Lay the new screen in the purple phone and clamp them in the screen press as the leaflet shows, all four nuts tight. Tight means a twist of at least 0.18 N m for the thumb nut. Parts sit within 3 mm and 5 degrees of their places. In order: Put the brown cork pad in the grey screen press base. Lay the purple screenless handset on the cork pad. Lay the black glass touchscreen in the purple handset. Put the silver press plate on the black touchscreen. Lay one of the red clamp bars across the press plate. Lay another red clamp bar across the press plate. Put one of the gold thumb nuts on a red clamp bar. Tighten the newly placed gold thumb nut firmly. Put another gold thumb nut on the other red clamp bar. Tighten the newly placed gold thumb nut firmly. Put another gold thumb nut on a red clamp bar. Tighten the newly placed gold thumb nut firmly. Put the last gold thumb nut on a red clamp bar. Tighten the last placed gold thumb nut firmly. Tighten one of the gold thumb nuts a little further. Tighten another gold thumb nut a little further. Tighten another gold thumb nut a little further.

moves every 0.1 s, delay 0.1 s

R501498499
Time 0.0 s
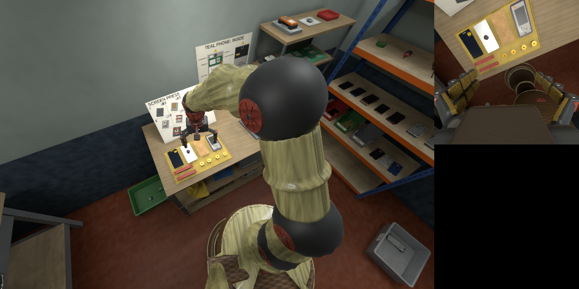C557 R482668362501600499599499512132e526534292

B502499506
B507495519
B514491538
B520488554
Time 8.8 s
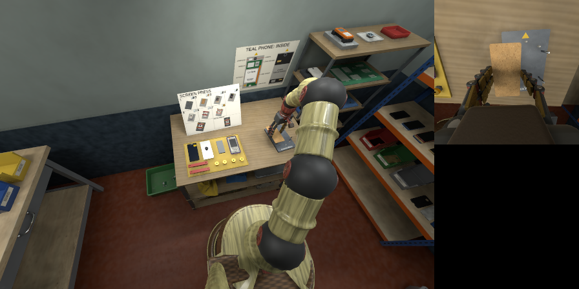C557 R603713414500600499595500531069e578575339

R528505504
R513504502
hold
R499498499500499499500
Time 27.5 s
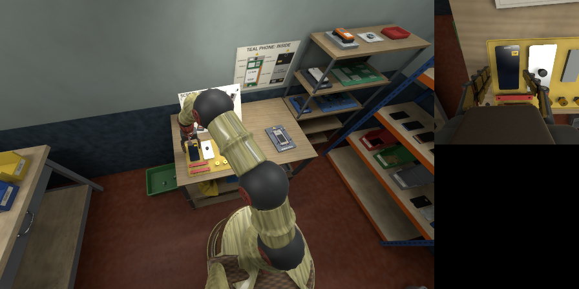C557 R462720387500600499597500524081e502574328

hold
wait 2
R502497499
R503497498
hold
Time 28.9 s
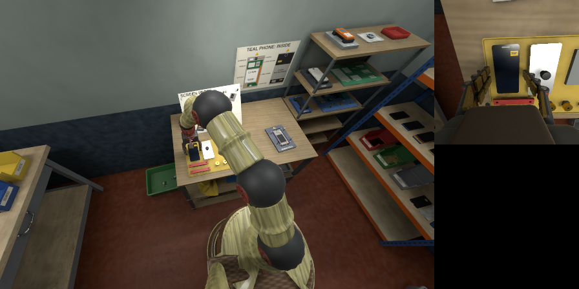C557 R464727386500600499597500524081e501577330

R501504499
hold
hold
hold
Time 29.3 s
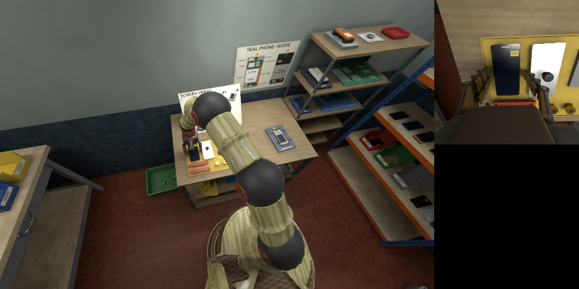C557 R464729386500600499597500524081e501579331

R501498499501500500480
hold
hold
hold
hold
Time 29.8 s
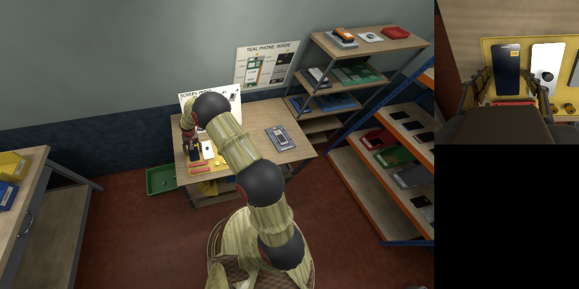C557 R464729386500600499597500524077e501578330

hold
hold
hold
R501498499500500500494
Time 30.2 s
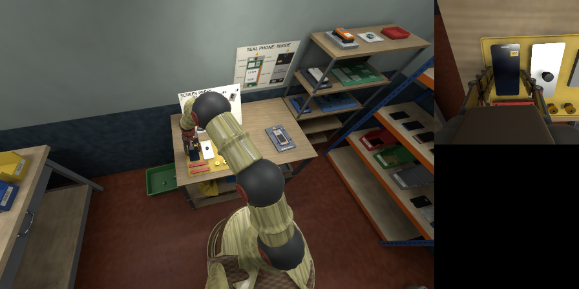C557 R464729386500600499597500524065e501578330

hold
hold
hold
hold
R501488499
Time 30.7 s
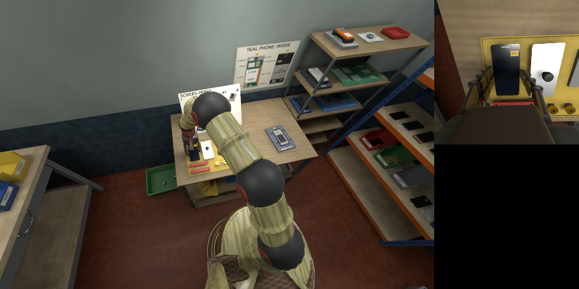C557 R464729386500600499597500524065e501578330

R503476500
R510462502
R522460503
R536468506
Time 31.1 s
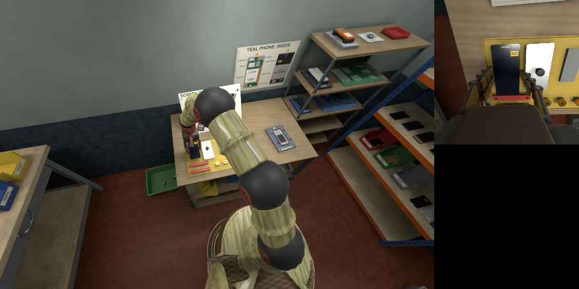C557 R466719386500600500597500524065e503573328

R549483508499499500500
R556495510
R557498512
R556498510500499499500
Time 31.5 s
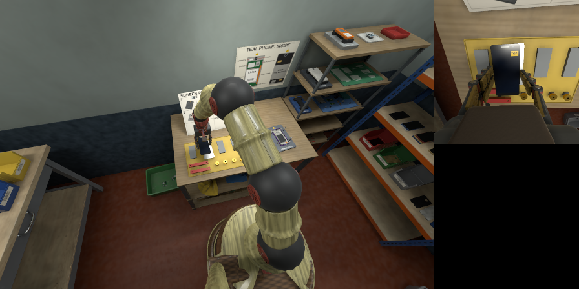C557 R484713391499600499597501525065e514566328

R556497510
R556497510
R557499510
R557499510501499499500
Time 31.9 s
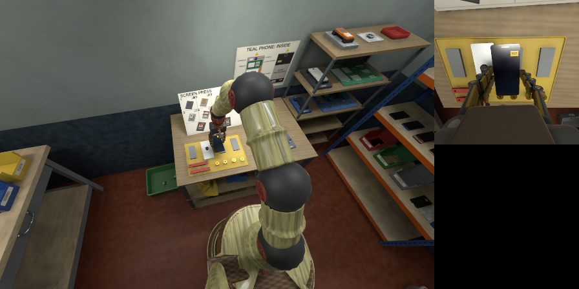C557 R506713395499600499597501526065e525564330

R557498510
R556498510
R556498510500499499500
R556498510
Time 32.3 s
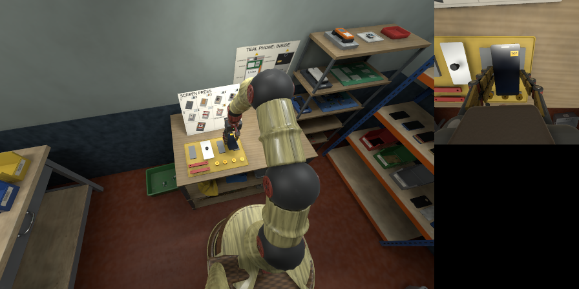C557 R528713399499600499596501526065e537564333

R557498511
R557498511501499499500
R557499510
R556498510
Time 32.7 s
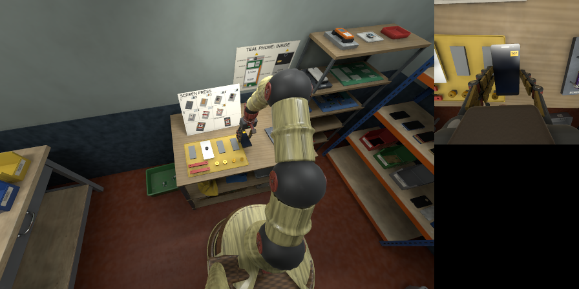C557 R550713404499600499596501528065e549565335

R556498510500499499500
R556498510
R556499510500499499500
R555499510
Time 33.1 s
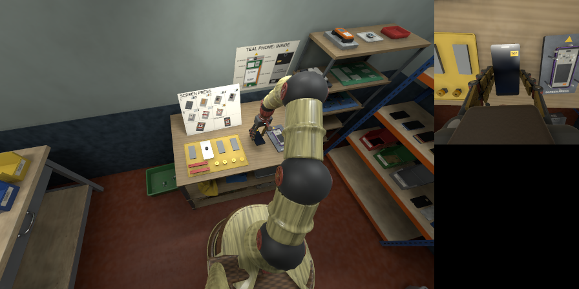C557 R572713408499600499596501529065e561568337

R555498510
R555498510501499499500
R555498510
R554500509
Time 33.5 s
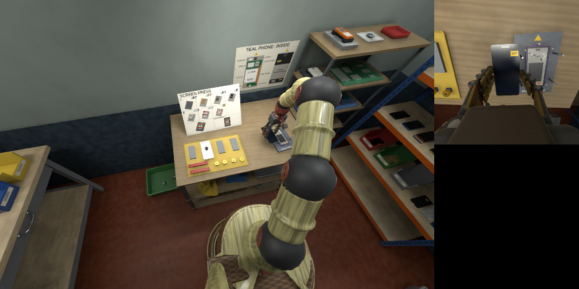C557 R594713413499600499595501530065e572573338

R551500509
R541503507500499499500
R528505505
R513504502
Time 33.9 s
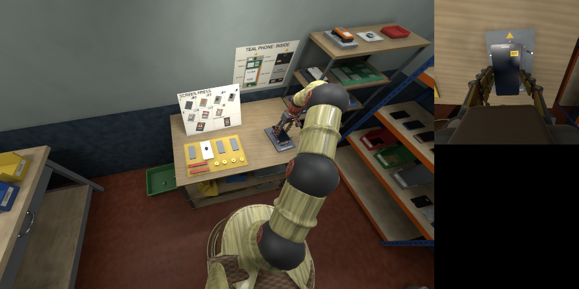C557 R612715417499600499595501531065e582579340

hold
hold
hold
hold
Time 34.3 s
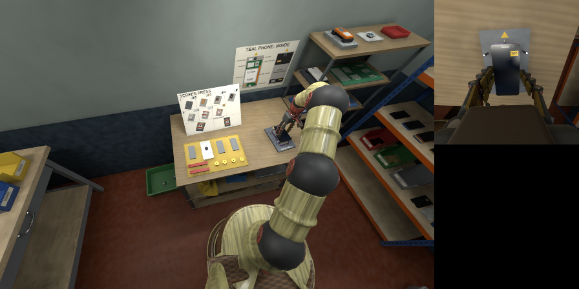C557 R615716417500600499595500531065e584581341

hold
hold
R498498499
R497498499
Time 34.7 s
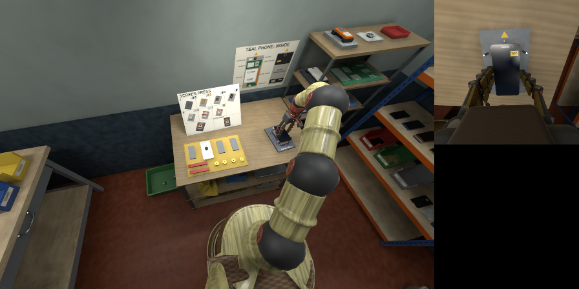C557 R615716417500600499595500531065e584581341

hold
R499498499
hold
hold
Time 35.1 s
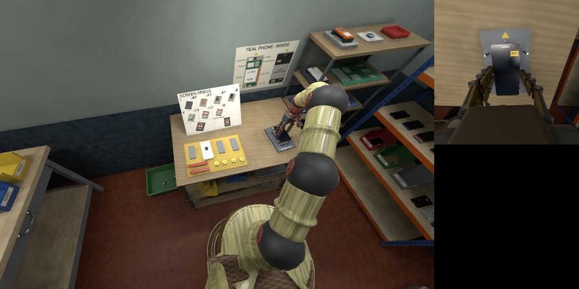C557 R614716417500600499595500531065e584581341

R499507499
R499516498
R499521498
R500517499
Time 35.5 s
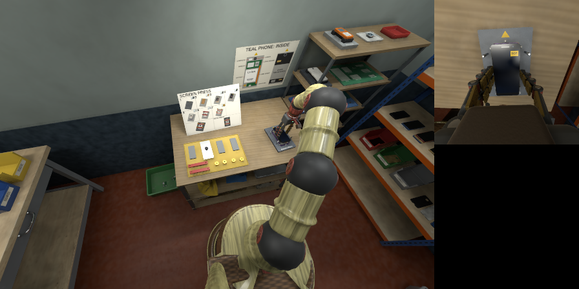C557 R614721417500600499595500531065e585584342

R499512498
R499507498
R499502499
hold
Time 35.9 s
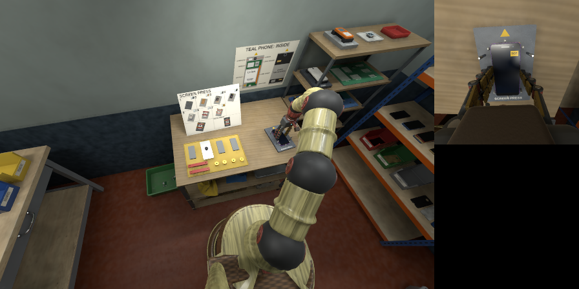C557 R614726417500600499595500531065e585587343

hold
hold
R499499499500500500515
hold
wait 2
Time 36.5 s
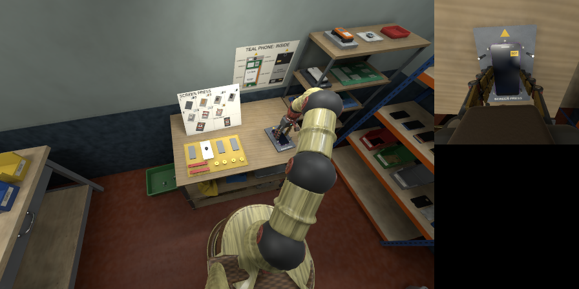C557 R614726417500600499595500531066e585588344

hold
hold
hold
hold
hold
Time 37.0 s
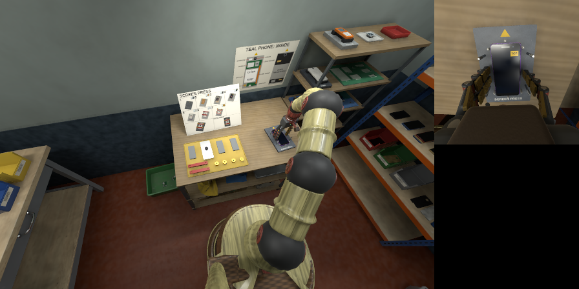C557 R614726417500600499595500531080e585588344

R499487499500500500504
R498475498
R489463497
R477462494
R461472492500501500500
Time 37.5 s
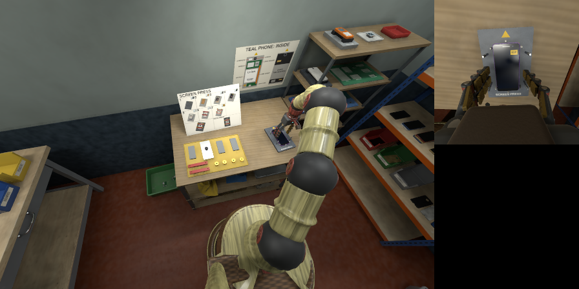C557 R613719416500600499595500531084e584582341

R450485490
R443496488
R442498489
R443499488500501501500
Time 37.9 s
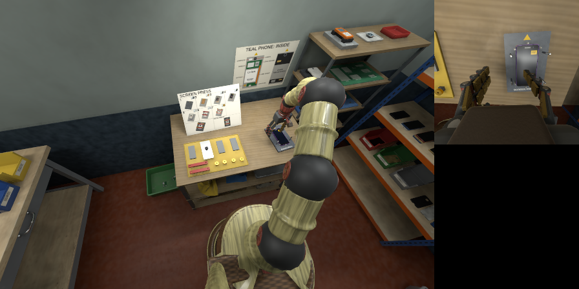C557 R596712414500600499595500531084e574573338

R443498487
R443497487500501501500
R442498487
R443498488500501500500
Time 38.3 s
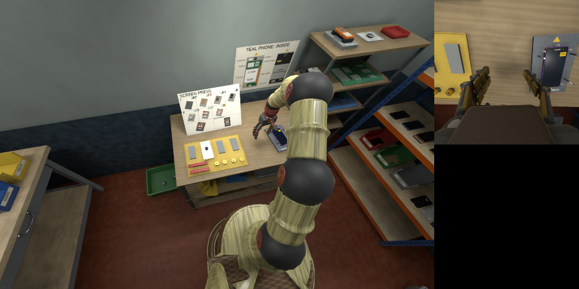C557 R573712409500600500596500529084e562567336

R443499488
R443498488500501501500
R443499488
R444498488
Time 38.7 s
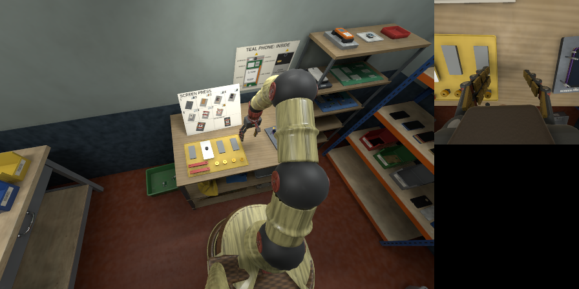C557 R551712404501600500596499528084e550564334

R444498488500501501500
R444498488
R444498488499501501500
R445499488
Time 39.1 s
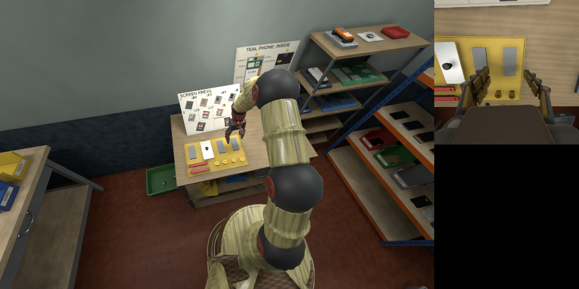C557 R528711400501600500596499527084e538563332

R445499488500501501500
R445499488
R445499488
R447505488
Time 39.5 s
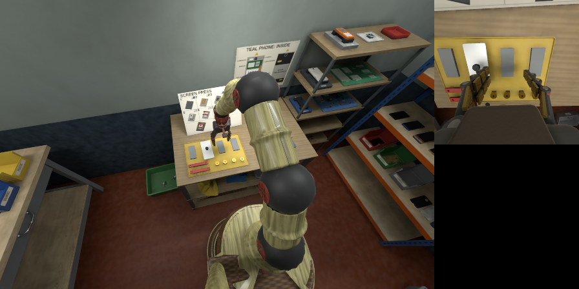C557 R506712395501600500597499526084e526563329

R451512489500501502500
R466519492
R482520496
R496514498
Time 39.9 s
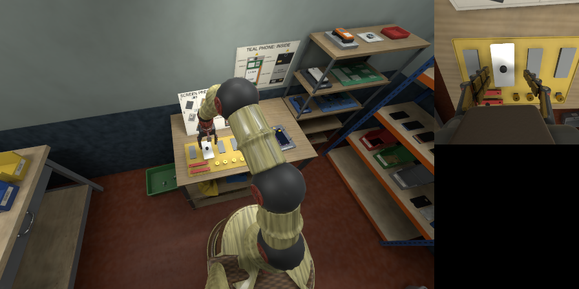C557 R487716391501600500597499525084e516567329

R500504499500500501500
hold
hold
R501498499500500500500
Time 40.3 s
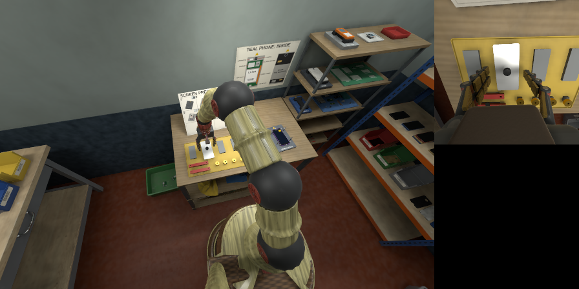C557 R486720391500600499597500525084e515570330

R501503500
R501509500
R502515499
R501515499
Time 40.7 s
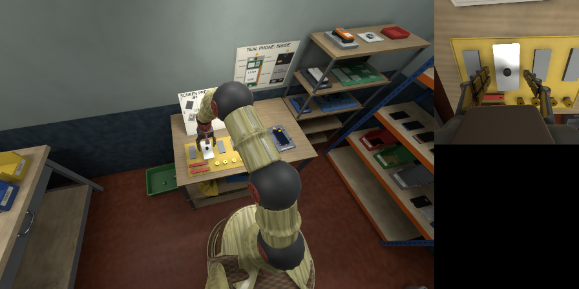C557 R486722391500600499597500525084e514571331

R501513499
R501509499
R501505499
hold
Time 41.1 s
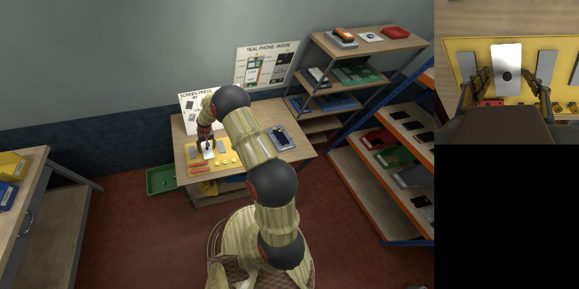C557 R486728391500600499597500525084e513575333

hold
hold
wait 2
R502499498
R503498498
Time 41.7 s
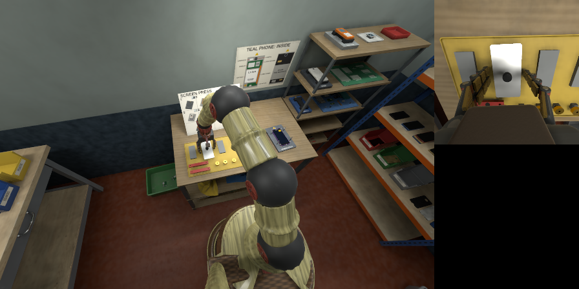C557 R486729391500600499597500525084e513576333

hold
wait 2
R501499499500500500480
hold
hold
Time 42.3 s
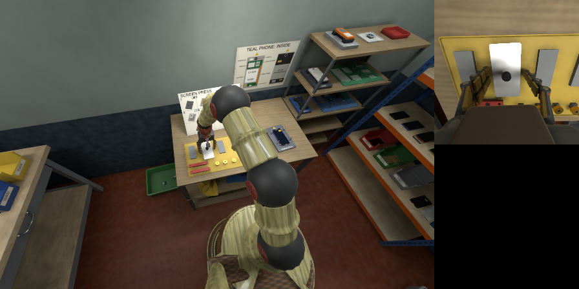C557 R486729391500600499597500525084e513576333

hold
hold
hold
hold
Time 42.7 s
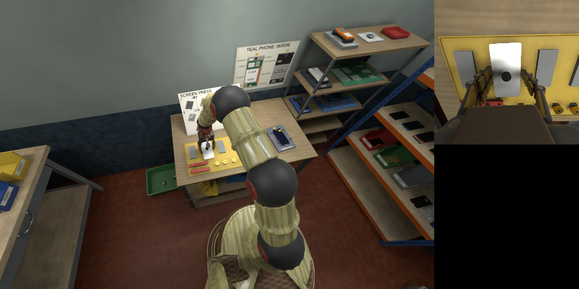C557 R486729390500600499597500525070e513576333

hold
R501498499500500500494
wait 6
R501488499
R502476500
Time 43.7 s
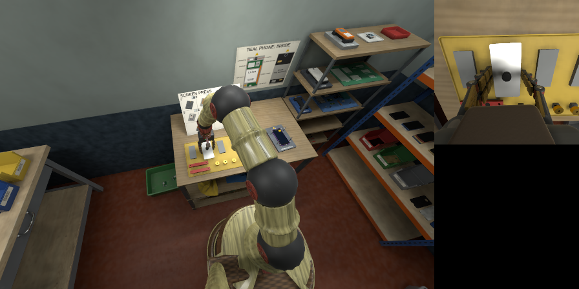C557 R486729390500600499597500525069e513576333

R509462502
R521458504
R537467507
R549482510500499500500
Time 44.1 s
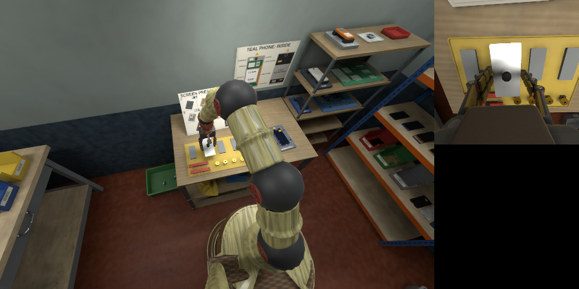C557 R490717391500600500597500525069e518567329

R556495510
R556498511
R556498511
R556497510500499499500
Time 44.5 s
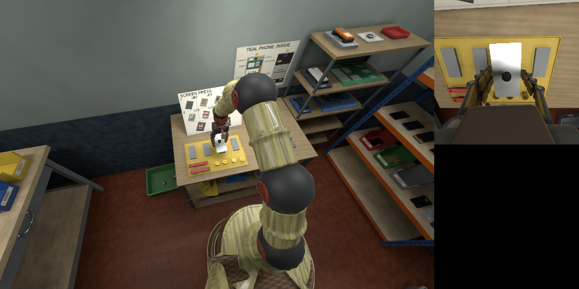C557 R509713395499600499597501526069e529564330

R557497510
R557497510
R557498511501499499500
R556498511
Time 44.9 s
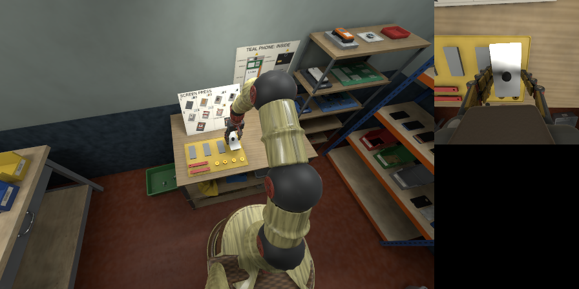C557 R531713400499600499596501527069e541564333

R556498510
R556498510500499499500
R556498510
R556498511
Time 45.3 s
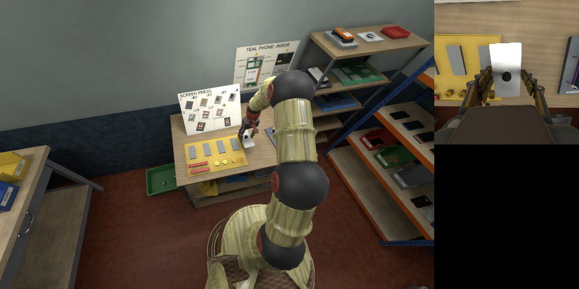C557 R553713404499600499596501528069e552566335

R556498510500499500500
R556498510
R555498510501499499500
R555498510
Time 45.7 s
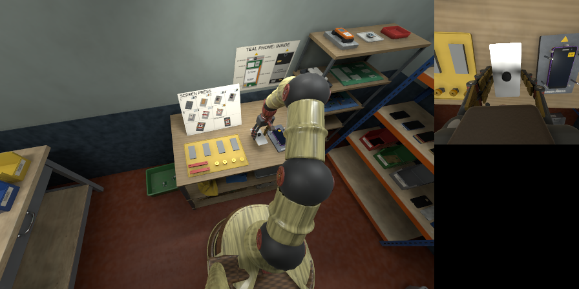C557 R575713409499600499596502530069e564569337

R554498510500499499500
R554498510
R554499509
R551500509501499499500
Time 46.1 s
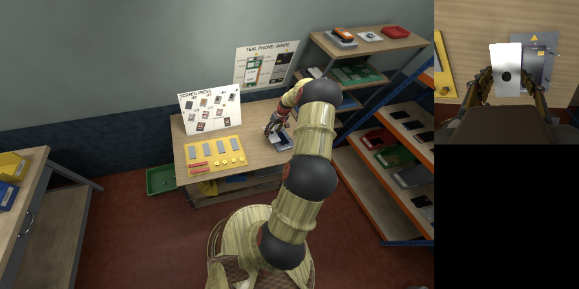C557 R597713414499600498595502531069e575575339

R541502507
R528504504
R513502502
hold
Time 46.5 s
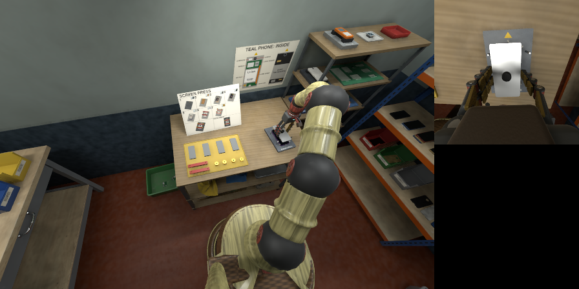C557 R614715417499600499595501531069e584581340

hold
Re502502508
hold
hold
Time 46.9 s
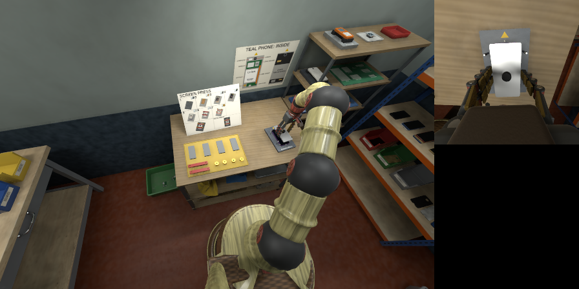C557 R615715417500600499595500531069e585581340

hold
hold
hold
R498497499
R497497499
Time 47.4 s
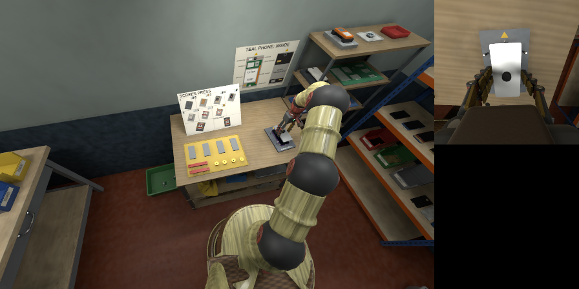C557 R615716417500600499595501531069e585581341

hold
hold
hold
R499506499
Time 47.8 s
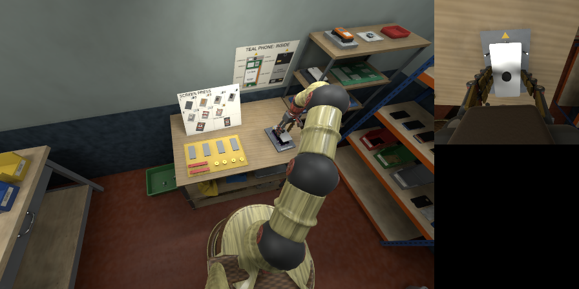C557 R614715417500600499595501531069e584581341

R499514499
R499521498
R500519499
R499514498
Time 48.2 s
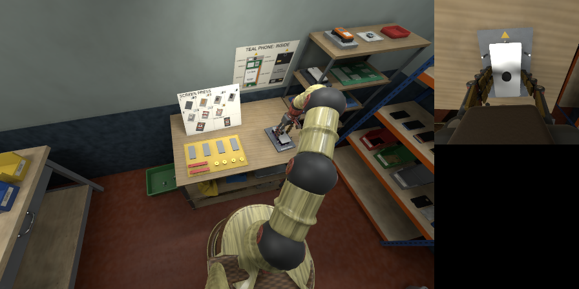C557 R614722417500600499595501531069e585584342

R499507499
R499501499
R499499498
hold
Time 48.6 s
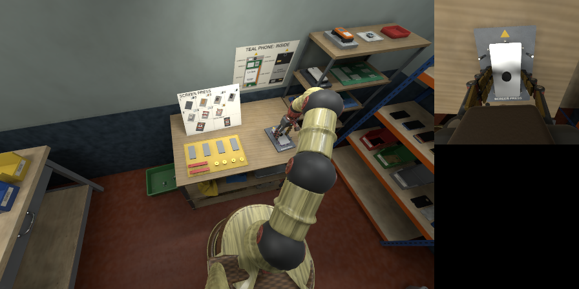C557 R614726417500600499595501532069e585587343

hold
hold
R499499499500500500514
hold
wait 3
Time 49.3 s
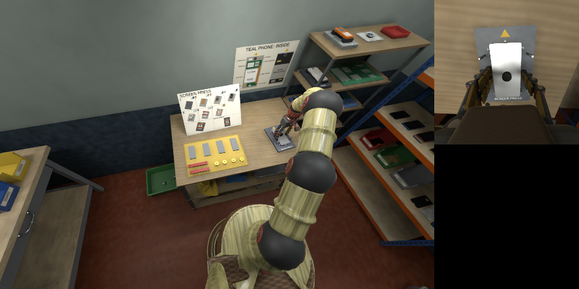C557 R614726417499600499595501532073e586588344

hold
hold
hold
R499487498
R498476498500499500500
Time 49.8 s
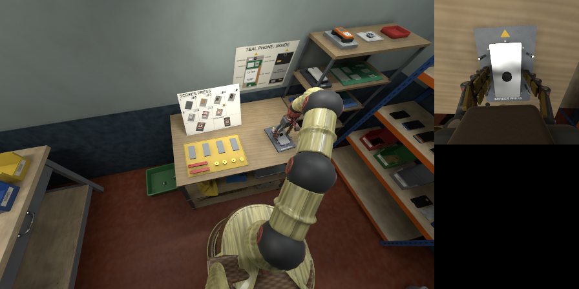C557 R614726417499600499595501532084e586588344

R490464496500497499500
R478463491500494500500
R463472486500491500500
R453485482500489500500
